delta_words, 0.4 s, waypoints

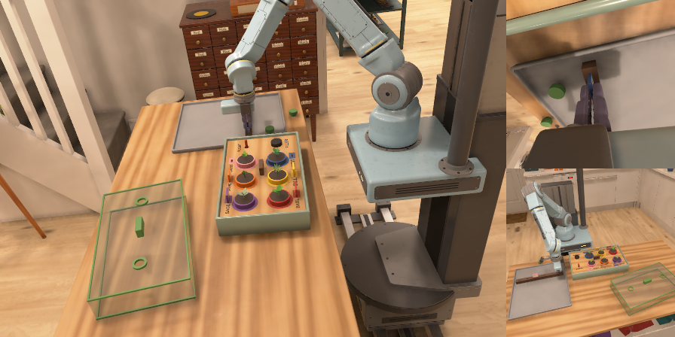R -96 704 1264, 0 100 0, -100 0 -3, 4. Base. Camera 760, -6 57 82, 99 11 0

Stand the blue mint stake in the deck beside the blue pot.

R right 6 up 51 near 10 close 4 B500500500
